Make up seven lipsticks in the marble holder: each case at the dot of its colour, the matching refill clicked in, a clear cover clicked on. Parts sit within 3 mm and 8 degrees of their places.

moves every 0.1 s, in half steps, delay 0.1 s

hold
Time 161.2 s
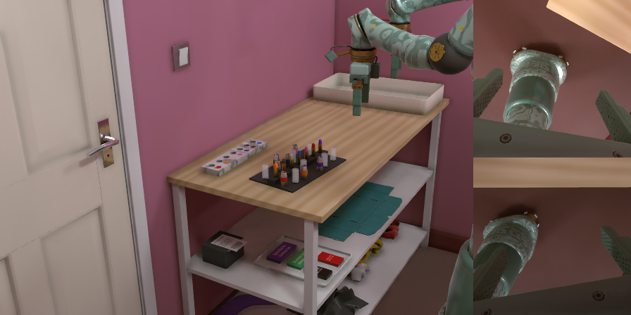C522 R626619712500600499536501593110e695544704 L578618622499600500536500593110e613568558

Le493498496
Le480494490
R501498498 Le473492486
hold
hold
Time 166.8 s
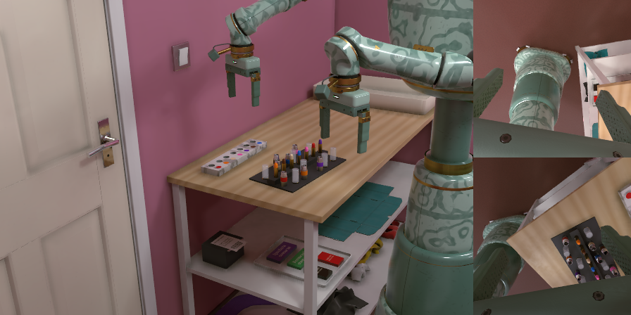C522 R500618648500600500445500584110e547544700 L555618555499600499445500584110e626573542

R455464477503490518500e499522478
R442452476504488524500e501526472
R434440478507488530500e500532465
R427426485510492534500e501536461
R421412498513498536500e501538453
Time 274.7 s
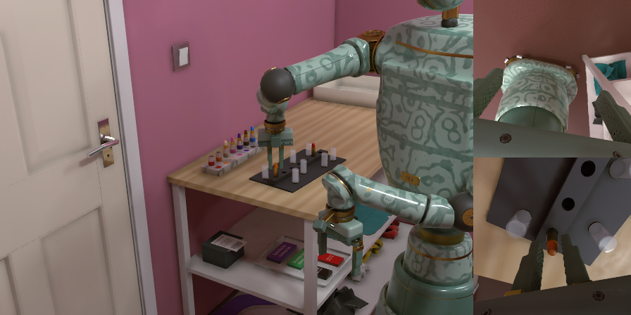C522 R524686682500600500600500499022e523599617 L555697556499600499445500584110e625656541

hold
R502498501500500500477
hold
hold
hold
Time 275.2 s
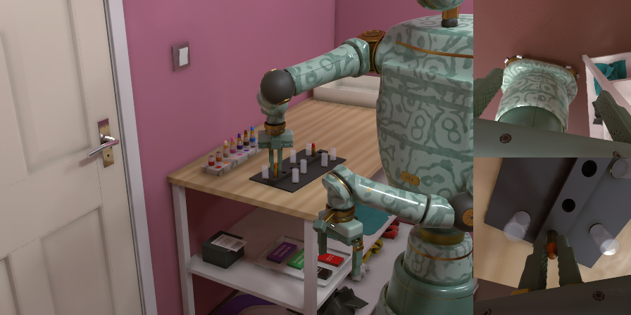C522 R524687682500600500600500499012e523600618 L555697556499600499445500584110e625656541

hold
hold
R500462500
R496426502
R482414515
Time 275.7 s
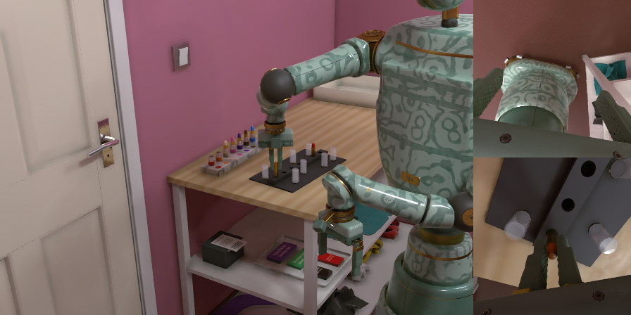C522 R523684682500600500600500499012e523598617 L555697556499600499445500584110e625656541

R461422532
R438446551
R423474563
R418492569
R418500569
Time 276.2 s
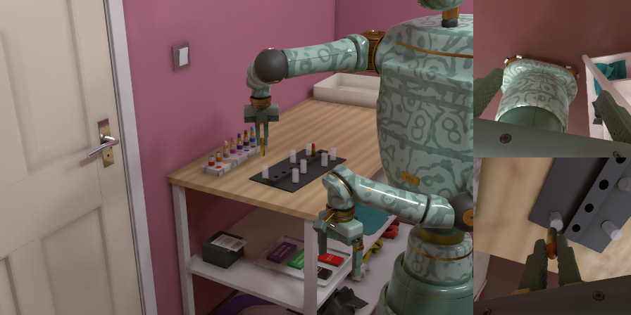C522 R511667692501600500600499499012e518587625 L555697556499600500445500584110e625656541

R417506566
R415512565
R413516564
R415518562
R425518553
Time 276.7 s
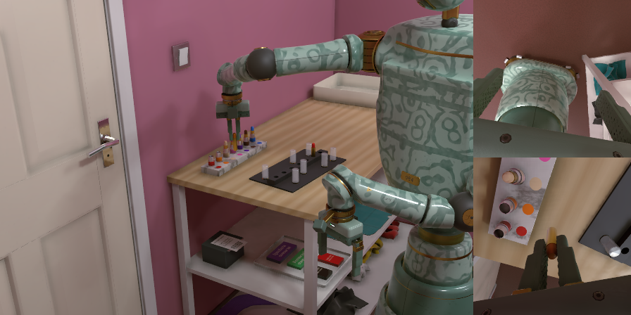C522 R488670710501600500600499499012e514591647 L555697556499600500445500584110e625656541

R443516540
R469508521
R490502505
R498500499501500503500
hold
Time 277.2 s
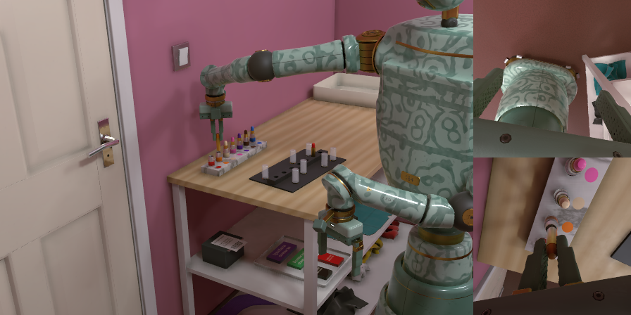C522 R476673719500600500600500499012e515596663 L555697556499600499445500584110e625656541

hold
R500504500
R498510499
R500512500
R500510500
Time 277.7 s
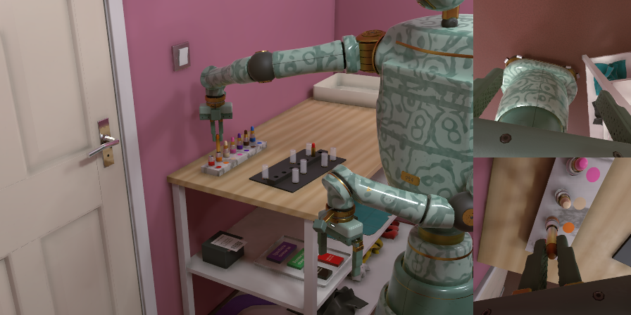C522 R475674719500600500600500499012e516597663 L555697556499600499445500584110e625656541

R500510500
R502510501
R502510501
R500510500
R500510500
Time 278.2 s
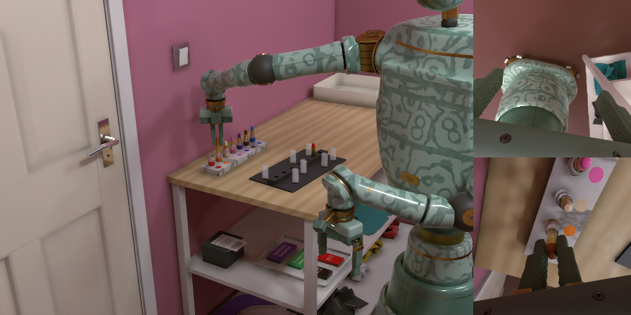C522 R475677719500600500600500499012e516599663 L555697556499600499445500584110e625656541

R502510501
R503510499
R501510498
R500510500
R500510500
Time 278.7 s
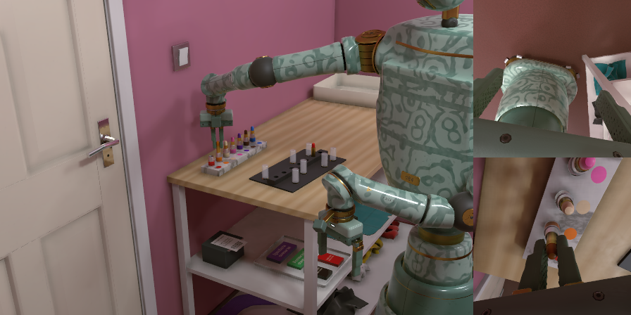C522 R475680719500600500600500499012e516601664 L555697556499600499445500584110e625656541

R500510500
R500510500
R500510500
R500510500
R502510501
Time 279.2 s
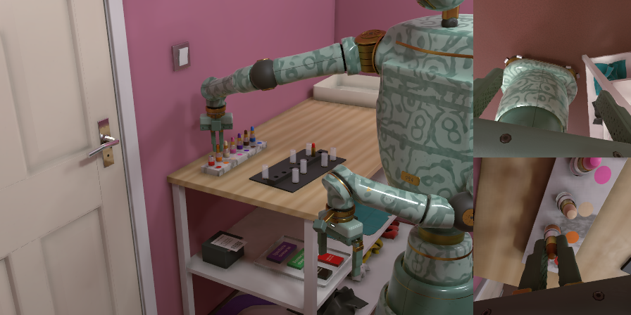C522 R475683719500600500600500499012e517603665 L555697556499600499445500584110e625656541

R500514500
R500500500
hold
hold
hold
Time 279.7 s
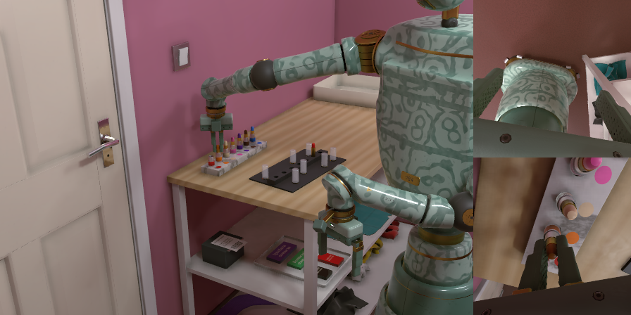C522 R475684719500600500600500499012e517603665 L555697556499600499445500584110e625656541

hold
hold
R500498500500500500510
hold
R500496500
R503488499
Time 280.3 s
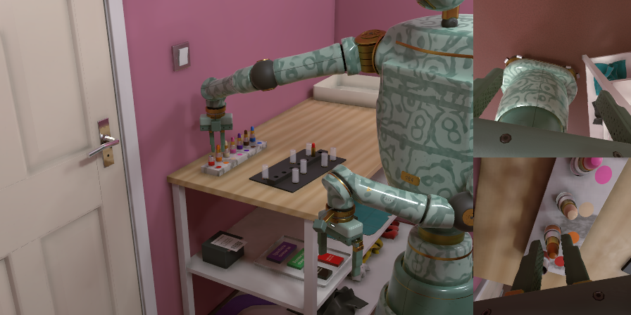C522 R475684719500600500600500499022e517604665 L555697556499600499445500584110e625656541

R503458499
R507430500
R532432501
R562454503
R586482506
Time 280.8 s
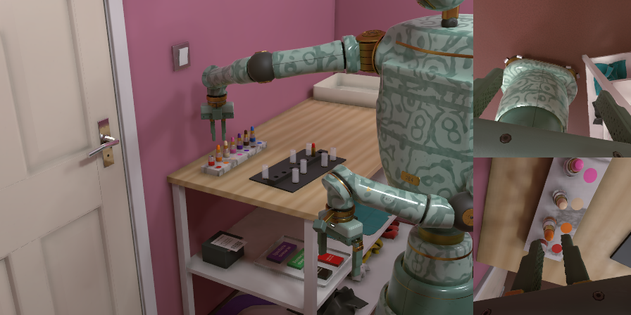C522 R478672719499600500600501499022e515595660 L555697556499600499445500584110e625656541

R600502505
R607512505
R609514506
R609514506
R609514506
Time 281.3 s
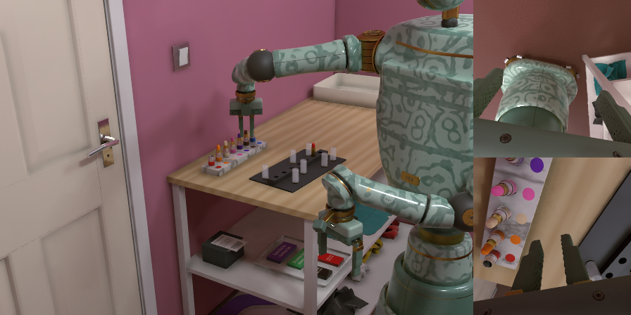C522 R504671721499600501600501499022e514594652 L555697556499600499445500584110e625656541

R609514506
R609514506498500499500
R606512507
R606512507
R606512507
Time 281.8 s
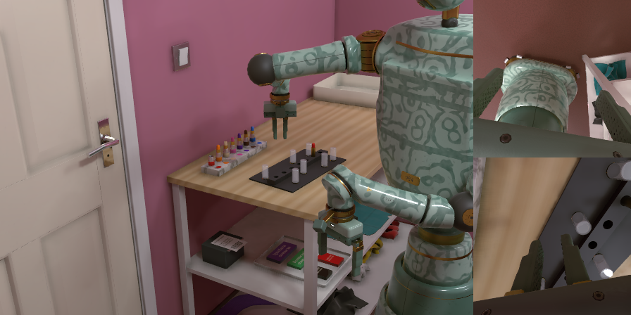C522 R533675722499600500600501500022e515597656 L555697556499600500445500584110e625656541

R603512505
R588510505
R568508504
R538504503
hold
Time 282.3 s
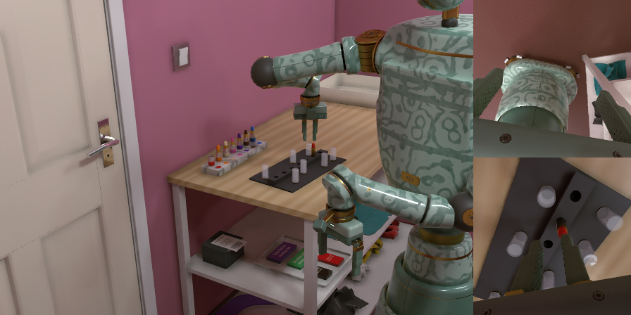C522 R558678724500600500600500500022e517603668 L555697556499600500445500584110e625656541

R503500499
hold
R502502501
R502518501
R504534500
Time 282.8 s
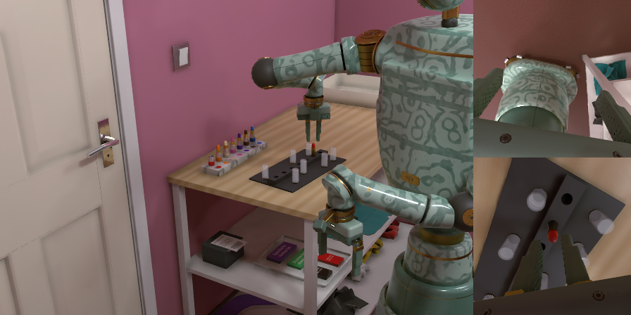C522 R559679724500600500600500499022e518603669 L555697556499600499445500584110e625656541

R502538501
R499532502
R500518500
R501506498
hold
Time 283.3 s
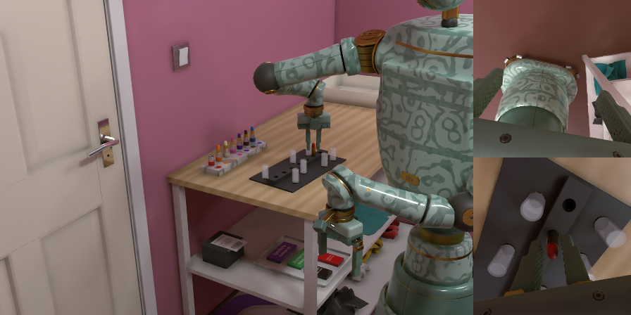C522 R560687724500600500600500499022e519607670 L555697556499600499445500584110e625656541

R500500500500500500477
hold
hold
hold
hold
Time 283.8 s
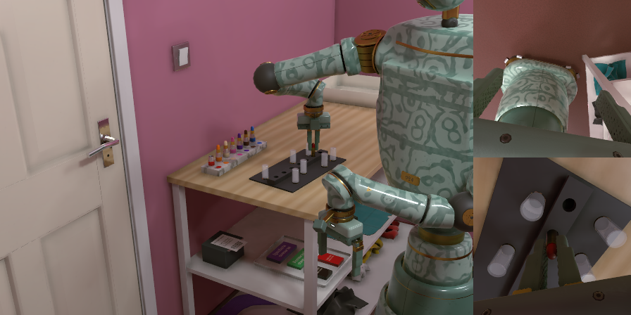C522 R559687724500600500600500499012e519607670 L555697556499600499445500584110e625656541

R503498499
hold
hold
R500500500
R500494500
R500464500
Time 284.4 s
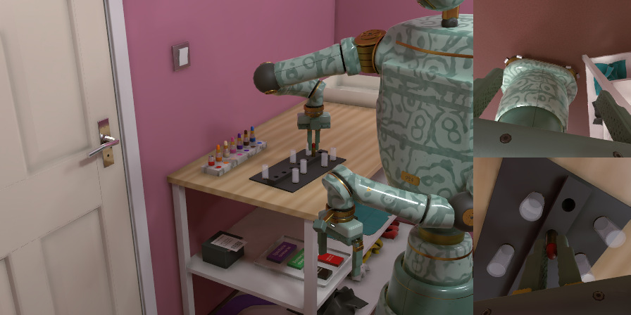C522 R560687724500600500600500499012e519607670 L555697556499600499445500584110e625656541

R496432500
R477418495
R456422492
R429446489
R410470487e489476442
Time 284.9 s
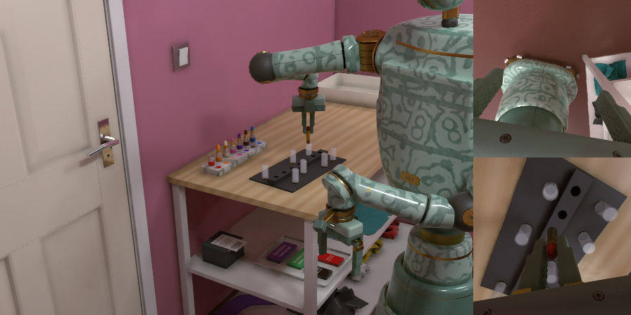C522 R553669723500600500600500499012e516598665 L555697556499600499445500584110e625656541

R399490485
R397500484
R397504484
R397504484
R398504482
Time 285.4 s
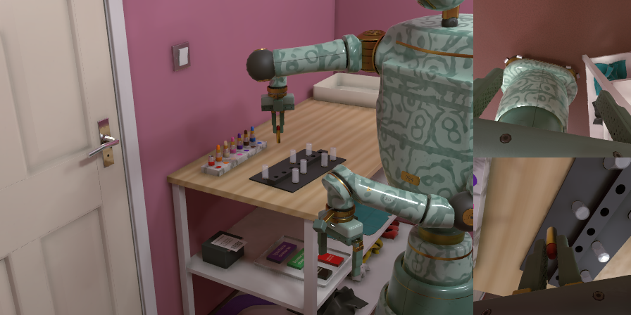C522 R525668719500600500600500499012e514593651 L555697556499600499445500584110e625656541

R400504483
R399504485
R399502485
R399502485
R399504485502500501500
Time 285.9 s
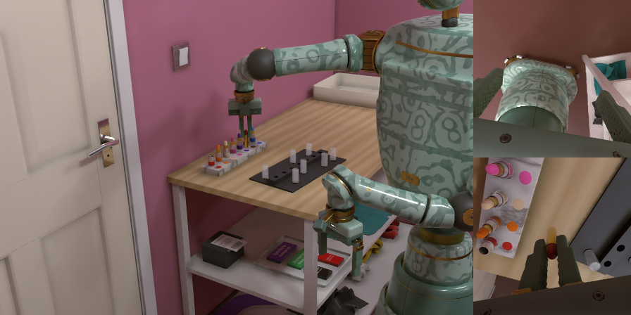C522 R498669714500600500600500499012e514591648 L555697556499600499445500584110e625656541

R399508485
R402512487
R417514489
R437516492
R465510495
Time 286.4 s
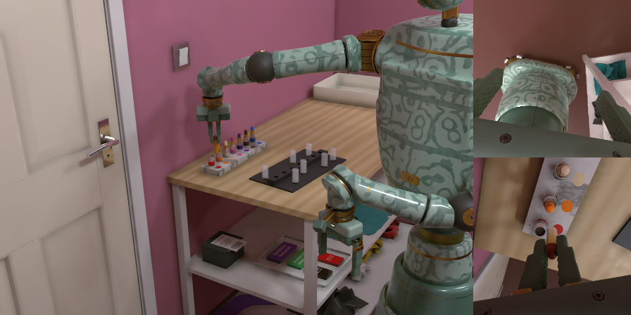C522 R472672710501600500600499499012e514595654 L555697556499600500445500584110e625656541

hold
hold
hold
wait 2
R502502501
R499506502
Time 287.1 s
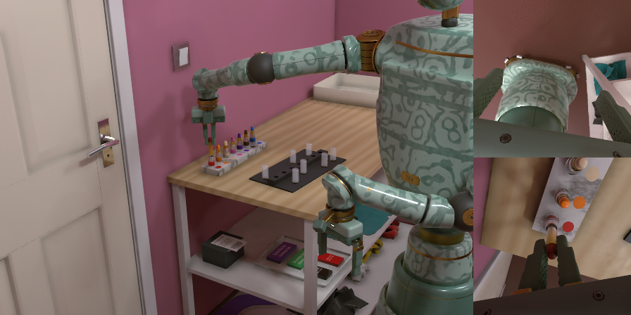C522 R469673709500600500600500499012e515596657 L555697556499600499445500584110e625656541

R499510502
R500510500
R502510501
R502510501
R502510501
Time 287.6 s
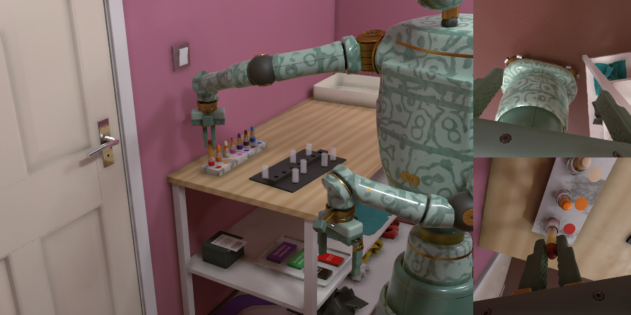C522 R469676710500600500600500499012e515598658 L555697556499600499445500584110e625656541

R500510500
R500510500
R502510501
R502510501
R500510500
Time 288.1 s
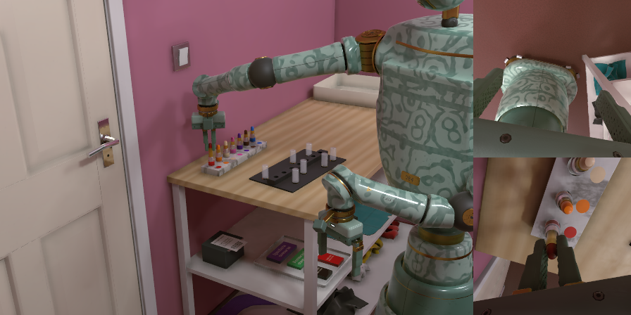C522 R469679710500600500600500499012e516600659 L555697556499600500445500584110e625656541

R500510500
R501510498
R501510498
R500510500
R500510500
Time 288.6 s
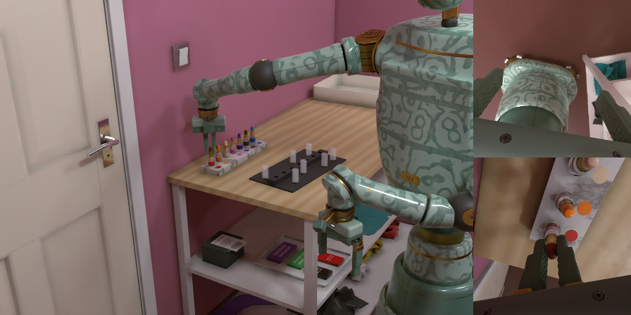C522 R469682709500600500600500499012e516603660 L555697556499600499445500584110e625656541

R500510500
R502510501
R502512501
R499500502
R500500500
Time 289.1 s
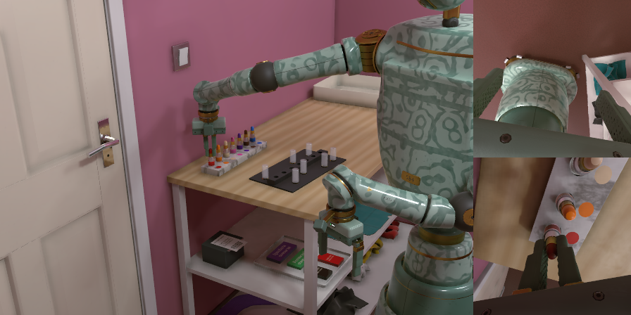C522 R469684709499600500600501499012e517604661 L555697555499600500445500584110e625656541

hold
hold
hold
hold
R502498501500500500510
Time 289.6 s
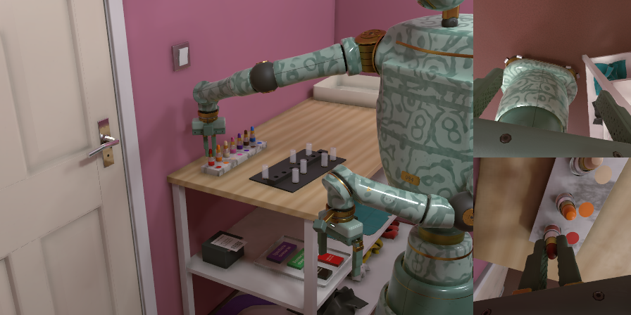C522 R469684709500600500600500499012e517604661 L555697556499600499445500584110e625656541

hold
R500496500
R500488500
R500458500
R507432500
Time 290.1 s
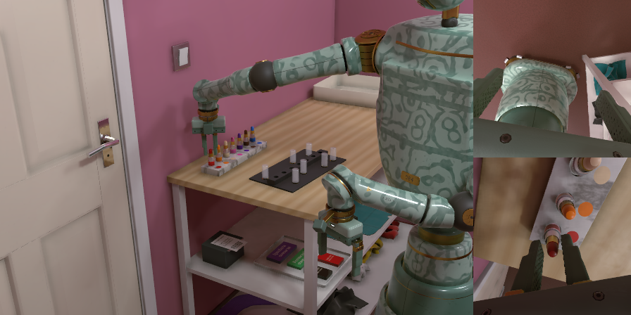C522 R469682710500600500600500499022e516603660 L555697556499600499445500584110e625656541

R538442503501500498500
R572468509501500498508
R590494513503500499500
R601512515
R605520516504500498500
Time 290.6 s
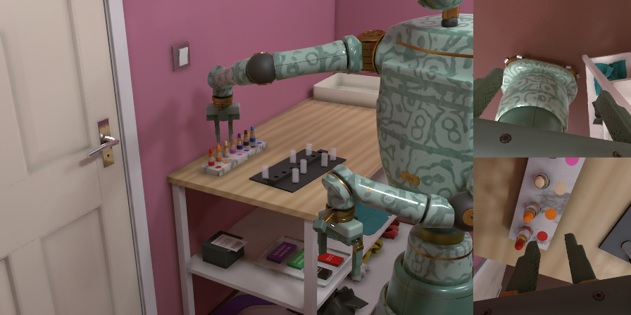C522 R484672712499600502600501499030e514595650 L555697556499600499445500584110e625656541

R608520515504500498500
R607520514504500498500
R605520516504500498500
R605520516
R605520516503500499500
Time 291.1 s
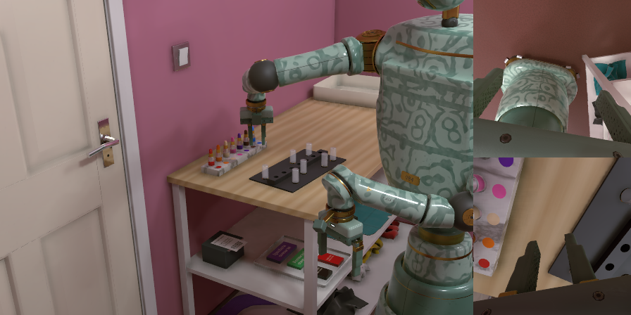C522 R513678716500600505600500500030e515599645 L555697556499600499445500584110e625656541

R604520515503500499500
R601518515504500498500
R588514514504500498500
R569512510503500499500
R539506505
